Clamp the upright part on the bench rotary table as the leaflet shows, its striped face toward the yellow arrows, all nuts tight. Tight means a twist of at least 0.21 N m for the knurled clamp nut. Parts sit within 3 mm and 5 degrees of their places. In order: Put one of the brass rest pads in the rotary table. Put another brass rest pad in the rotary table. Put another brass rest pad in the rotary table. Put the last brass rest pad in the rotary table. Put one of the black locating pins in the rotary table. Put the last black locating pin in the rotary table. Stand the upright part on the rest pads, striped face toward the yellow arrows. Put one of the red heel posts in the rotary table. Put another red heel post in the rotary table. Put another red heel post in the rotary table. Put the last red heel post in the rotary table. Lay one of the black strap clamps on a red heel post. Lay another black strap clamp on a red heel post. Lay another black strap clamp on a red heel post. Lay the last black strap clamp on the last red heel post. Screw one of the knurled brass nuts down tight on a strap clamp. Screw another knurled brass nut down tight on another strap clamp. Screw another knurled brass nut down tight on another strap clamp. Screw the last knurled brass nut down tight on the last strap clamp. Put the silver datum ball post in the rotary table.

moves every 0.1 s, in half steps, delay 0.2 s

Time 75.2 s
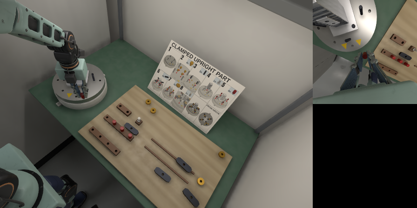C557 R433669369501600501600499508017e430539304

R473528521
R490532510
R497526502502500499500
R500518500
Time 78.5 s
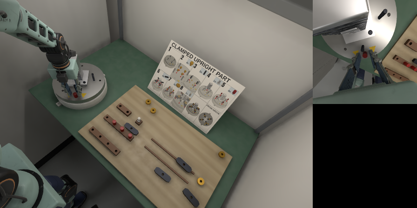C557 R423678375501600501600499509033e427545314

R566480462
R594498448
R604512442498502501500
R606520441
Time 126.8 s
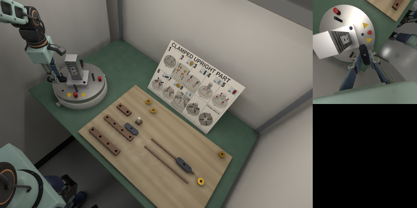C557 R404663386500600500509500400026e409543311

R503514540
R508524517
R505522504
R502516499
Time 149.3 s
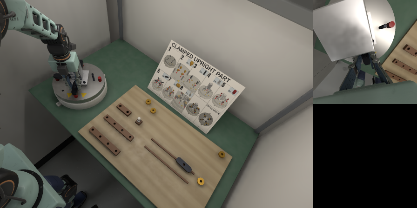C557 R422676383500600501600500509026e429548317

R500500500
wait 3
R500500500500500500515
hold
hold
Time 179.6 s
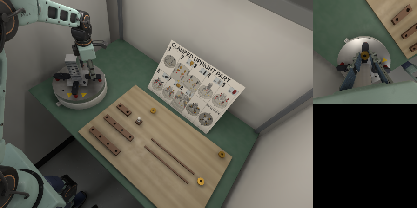C557 R439672402500600501531501405028e422557328

R497498500500602500500
R497498500500602500500
R497498500500602500500
R498498501500602500500
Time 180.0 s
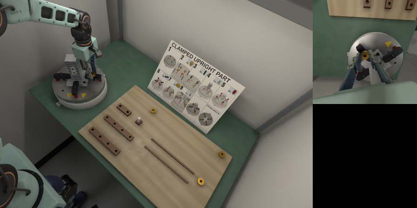C557 R439672402500600501455501411028e416558329

R498498501500602500500
R498498501500594500500
R498498501500558500500
R498498501500520500500
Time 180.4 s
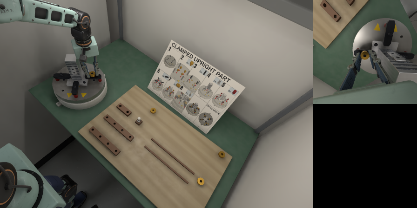C557 R439672402500600501405501469028e409560331

hold
hold
R498498501500478500510
R498498501500452500500
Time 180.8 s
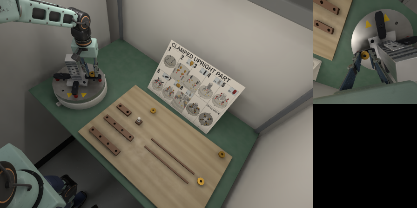C557 R439672402500600501400500495028e407561331

R500498500500424500500
R502500499500404500500
R502500499500396500500
R502500499500396500500
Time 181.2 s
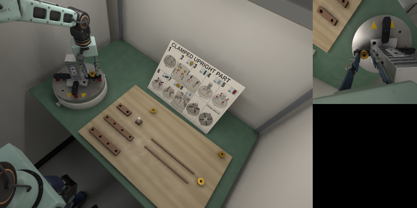C557 R439672402501600501407501462039e410560331

R500500500500396500500
R500500500500398500500
R500500500498396501500
R502500499498396501500
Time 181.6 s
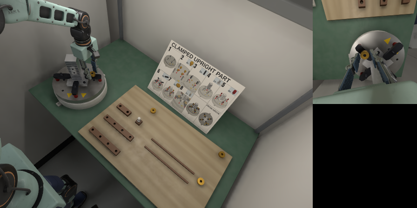C557 R439672402501600501462501407039e416558329

R502500499500396500500
R500500500500396500500
R500500500500398500500
R500502500500398500500
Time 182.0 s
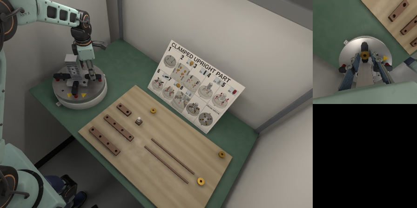C557 R439672402501600501540501408039e423557328

R500500500500396500500
R500500500498396501500
R500500500498396501500
R500500500500396500500
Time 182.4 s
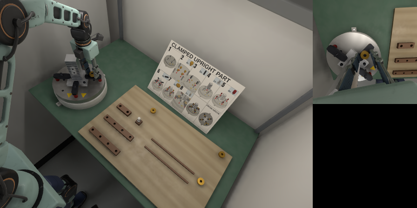C557 R439672402501600501594500465039e430557327

R500500500500396500500
R500500500500396500500
R500500500500398500500
R500500500500396500500
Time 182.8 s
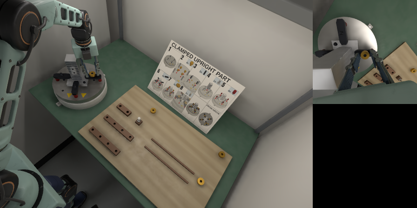C557 R439672402500600501591499542039e436558326

R500500500500394500500
R500502500500396500500
R499502498500396500500
R500500500500398500500
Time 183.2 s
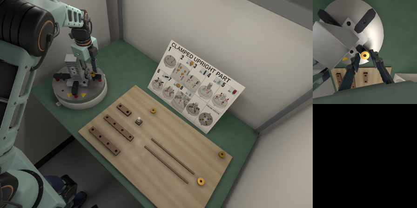C557 R439672402500600501533499594039e443560325

R500500500500396500500
R500500500500404500500
R500500500500440500500
R500500500500480500500
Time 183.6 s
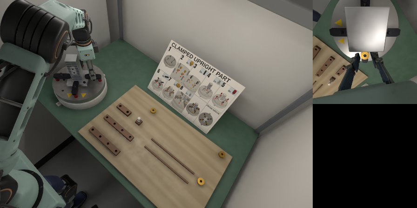C557 R439672402500600501456499590039e450562324

hold
R500500500500500500500
hold
R500500500500504500480
R500500500500522500500
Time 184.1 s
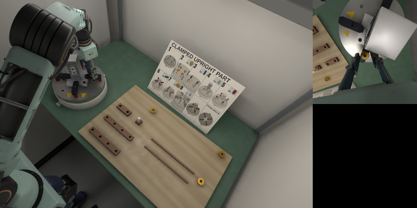C557 R439672402500600501434499575039e452563324

R500500500500546500500
R500500500500574500500
R500500500500594500500
R500500500500600500500
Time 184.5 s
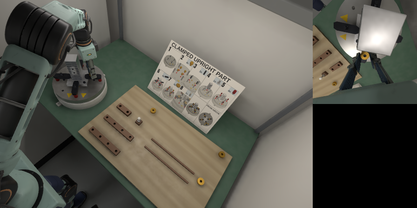C557 R439672402500600501455499589029e450562324

R500500500500604500500
R500500500500606500500
R500498500500604500500
R500498500500604500500
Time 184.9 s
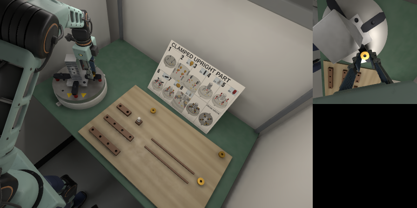C557 R439672402500600501530499596028e444560325

R499498498500604500500
R499498498500602500500
R499498498500604500500
R499498498500604500500
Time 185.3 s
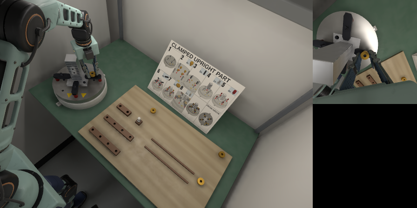C557 R439672403500600501589499545028e437558326

R499498498500602500500
R499498498500604500500
R499498498500604500500
R499498498500604500500
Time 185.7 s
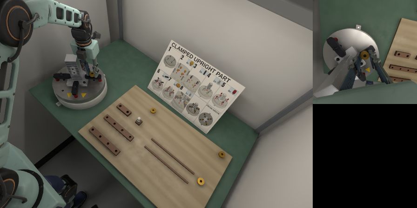C557 R439672403500600501595500468028e431557327

R499498498500602500500
R499498498500604500500
R499498498500604500500
R497498500500602500500
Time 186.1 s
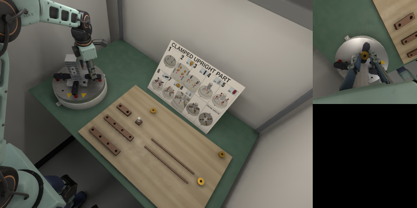C557 R439672402500600501544501410028e424557328

R497498500500604500500
R497498500500604500500
R497498500500604500500
R497498500500602500500
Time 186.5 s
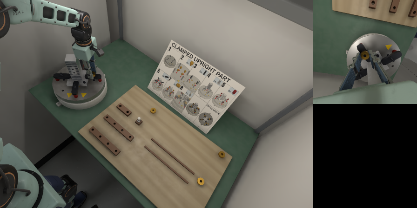C557 R439672402500600501466501406028e418558329

R497498500500604500500
R498498501500604500500
R498498501500596500500
R498498501500560500500
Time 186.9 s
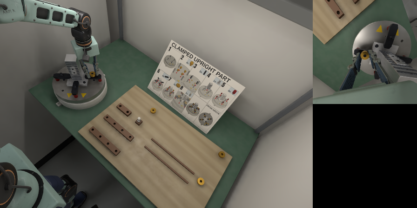C557 R439673402500600501409500458028e411560330

R498498501500520500500
hold
hold
R498498501500476500510
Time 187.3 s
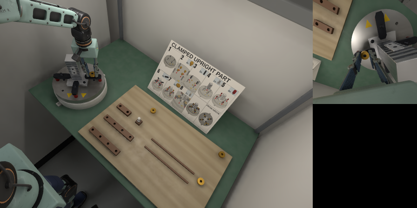C557 R439673402500600501400500494028e408561331

R498498501500450500500
R498498501500422500500
R502500499500402500500
R502500499500394500500
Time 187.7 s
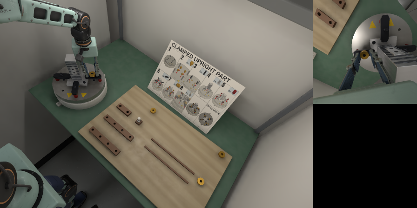C557 R439672403500600501405500469038e409560331

R502500499500392500500
R500500500500394500500
R500500500500396500500
R502500499500394500500
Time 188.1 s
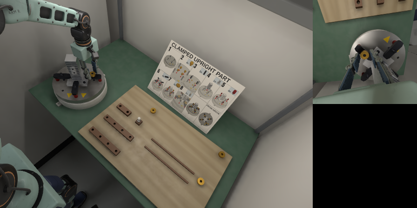C557 R439672402500600501456501410038e415558330

R502500499500394500500
R500500500500396500500
R500500500500394500500
R500500500500394500500
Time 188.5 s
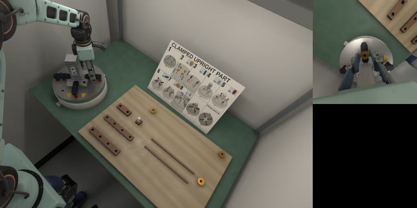C557 R439672402500600501536501407038e422557328

R500500500500396500500
R500500500500394500500
R500502500500392500500
R502502499497394500500
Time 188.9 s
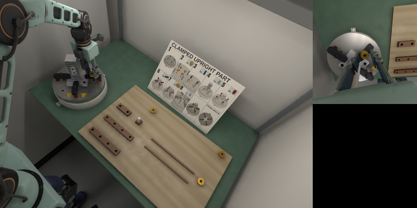C557 R439672402500600502592500461038e429557327

R500500500497394500500
R500500500500394500500
R500500500500394500500
R500500500500394500500
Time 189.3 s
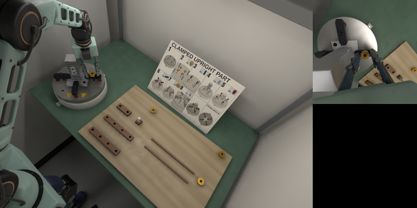C557 R439672402501600501591499540038e435558326

R500500500500394500500
R502500499500392500500
R500500500498394501500
R500500500498394501500
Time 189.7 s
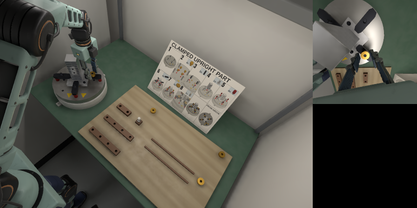C557 R439672402501600501533499594038e442559325

R500500500500396500500
R500500500500394500500
R500500500500400500500
R501502502500438500500
